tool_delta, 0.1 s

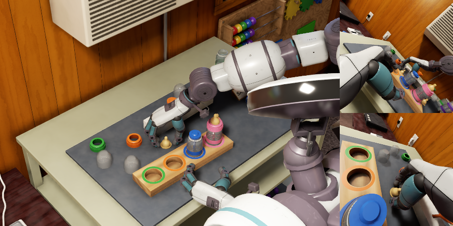R -2 1236 1282, 0 100 -1, -100 0 -3, 40, tips 21 27 153, 30 87 154, 5 87 154. L 121 1177 1092, 3 23 97, 100 0 -3, 69, tips 21 -13 153, 30 -102 155, 6 -102 155. Base. Camera 1269, 1 66 76, 100 -1 0

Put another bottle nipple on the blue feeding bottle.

R500500503500500500493t500504500i500496500m500495500 L500500500500500500501t500500500i500500500m500500500 B500500500
